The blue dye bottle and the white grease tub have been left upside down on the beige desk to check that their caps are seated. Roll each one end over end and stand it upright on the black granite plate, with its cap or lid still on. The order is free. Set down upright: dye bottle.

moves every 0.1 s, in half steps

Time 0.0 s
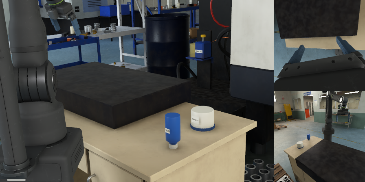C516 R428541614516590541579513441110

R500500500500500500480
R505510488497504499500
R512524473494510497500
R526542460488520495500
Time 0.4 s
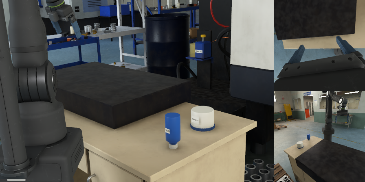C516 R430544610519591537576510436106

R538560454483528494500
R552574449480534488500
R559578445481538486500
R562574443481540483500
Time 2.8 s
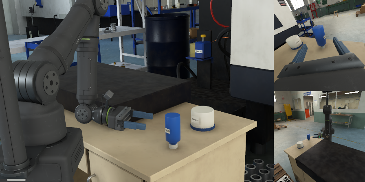C516 R506613533595508471471500404090

R511526494
R505512497
hold
R500500500
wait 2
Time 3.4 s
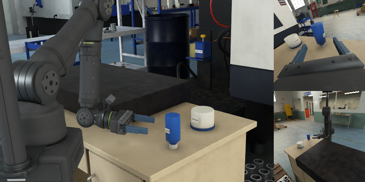C516 R507616533596509472472500404090

R511504496
R534510491
R555514484
R567516481
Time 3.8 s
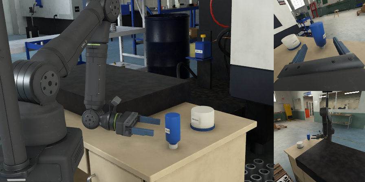C516 R513618531596509472472500404090

R569514480
R561510482
R543506488
R527502492500500500460
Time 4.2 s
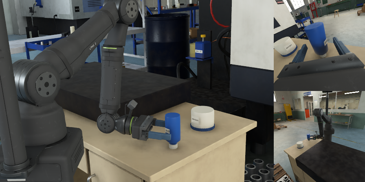C516 R526620527596509472472500404090

R516502496500500500460
R510500497500500500460
hold
R500500500500500500460
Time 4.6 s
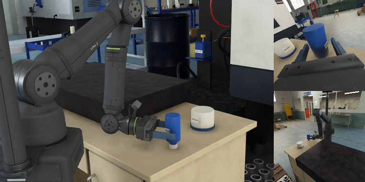C516 R529620526595509472471500404067

R500502500500500500480
hold
hold
R500500500500500500493
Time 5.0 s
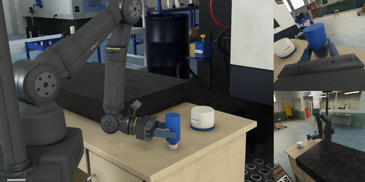C516 R529620526595509472471500404051

R500500500500500500504
hold
hold
R500488500
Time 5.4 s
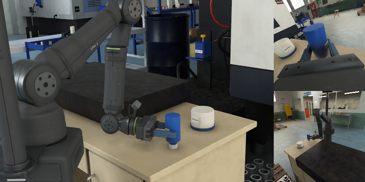C516 R529620526595509472471500404051

R500474500
R500462500
R500456500
R500462500
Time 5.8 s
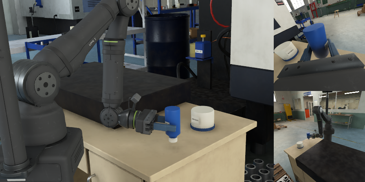C516 R529614526595509472472500404051

R500470500
R500484500
R500494500
hold
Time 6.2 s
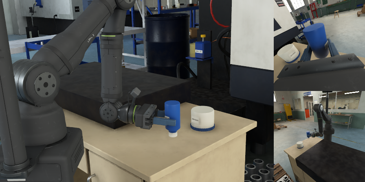C516 R529609526595509472471500404051

hold
R489480506502500499500
R475460513505498497500
R462444526513496495500
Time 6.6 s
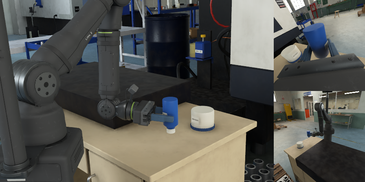C516 R526605528596508472472502404051

R455436538524496494500
R449438553538494490500
R446444564550490486500
R449456569559488486500
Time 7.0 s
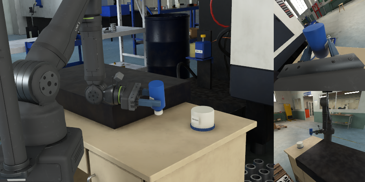C516 R516592539598508480478529407051

R453466572564486488500
R456474574565486489500
R457480576568486490500
R457484576569484492500
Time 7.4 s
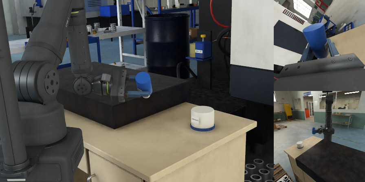C516 R506586555600506493491572431051

R455486575569484496500
R453490576570484498500
R454492573568484499500
R453494572568482504500
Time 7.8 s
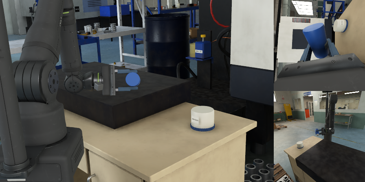C516 R495583571600503508499597476051

R450494571569482505500
R450498571567484506500
R446500573569482510500
R446500568567482513500
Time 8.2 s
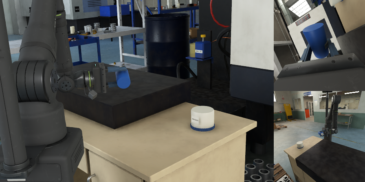C516 R485583587598500522494596526051

R442500569567480513500
R443502566566480516500
R441506567567480518500
R442506564563480520500
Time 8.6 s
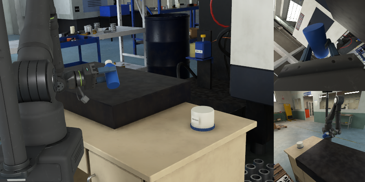C516 R472584601594497535477570567051

R440508565564480522500
R442510561561480524500
R446514559558480523500
R455516552551482522500
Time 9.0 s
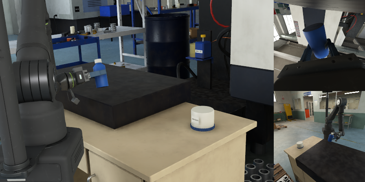C516 R459586615588493546457528586051

R466520546543484520500
R482524537531486515500
R498528529519492510500
R504526516
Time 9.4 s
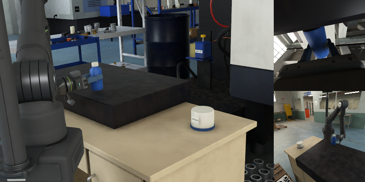C516 R455590623585491552448502585051

R503522505
R500516500500498500500
R500512500
hold
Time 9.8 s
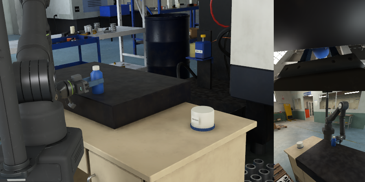C516 R455595624584491553447500585051

hold
R500506500500500500539
hold
hold
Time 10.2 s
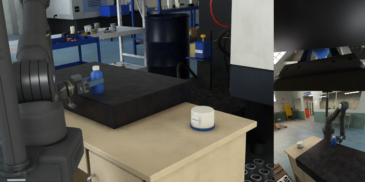C516 R455595624584491553447500585051

hold
hold
hold
hold
hold
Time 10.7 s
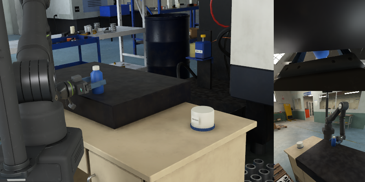C516 R455596624584491553447500585090

R482492487500500500520
R462484473
R441478459497500499500
R435476449491502496500
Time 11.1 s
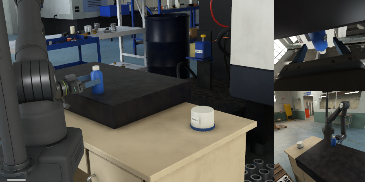C516 R450593620584491553447500585090

R454474436473506485500
R486472428453510473500
R517474431440512467500
R540480444438514466500
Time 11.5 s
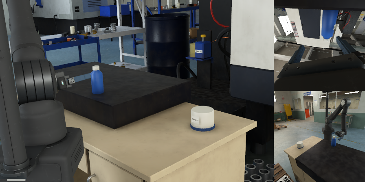C516 R443587605586493551454535582110

R555486451435514465500
R560490456434512468500
R564492458435510469500
R564494458433510470500
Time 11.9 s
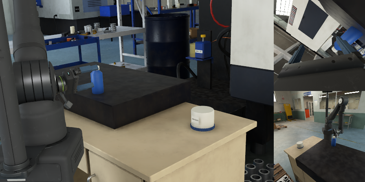C516 R456584595589496546475579556110

R566498459431512470500
R566500462432510471500
R567502461431510474500
R566504459429508475500
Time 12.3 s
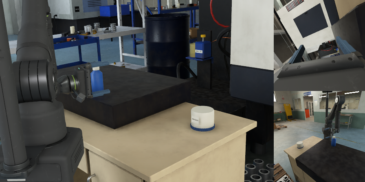C516 R468584587591499542494599515110

R566510462430508477500
R567512461428508478500
R566514462429506480500
R567518461429504482500
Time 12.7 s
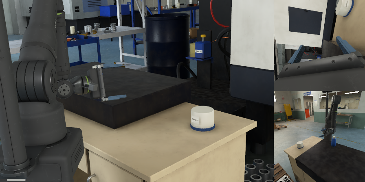C516 R485587577594505535512589456110

R568524462430504484500
R571528463429504487500
R572534465431502487500
R576538467433500491500
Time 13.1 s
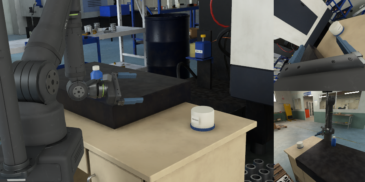C516 R500593569595512528518553417110

R581546474439500493500
R584550479444498494500
R586556487452498497500
R582554491464498497500
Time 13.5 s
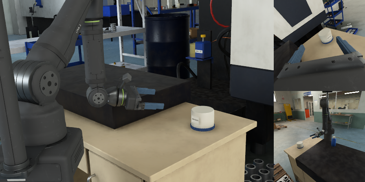C516 R518603564596518523520514403110

R576554497477498499500
R564548501486498499500
R552540503491500500500
R539530504
